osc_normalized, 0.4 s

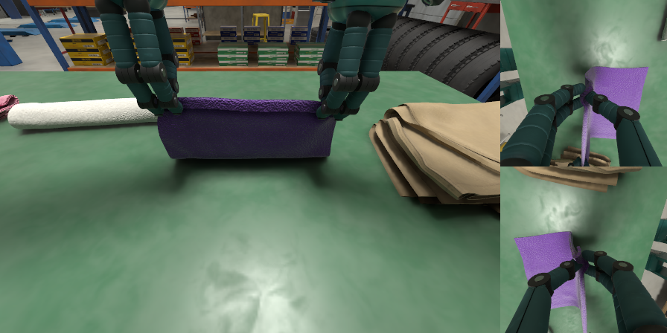R 424 -104 927, -11 3 -99, -99 -4 11, 0, tips 0 -10 145, 12 5 147, -12 6 145. L 418 102 937, -11 -3 -99, 99 2 -11, 0, tips 0 10 145, 12 -5 147, -12 -5 146. Base. Head 0 43. Camera 191 0 1038, 73 0 -68, 0 -100 0

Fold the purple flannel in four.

[0.158, -0.006, 0.011, -0.012, 0.108, 0.045, 1.00, 0.000, 0.000, 0.000, 0.000, 0.000, 0.000, 0.000, 0.000, 0.000, 0.113, -0.011, 0.009, -0.005, 0.116, 0.048, 1.00, 0.000, 0.000, 0.000, 0.000, 0.000, 0.000, 0.000, 0.000, 0.000, 0.000, 0.000, 0.000, 0.000, 0.000]
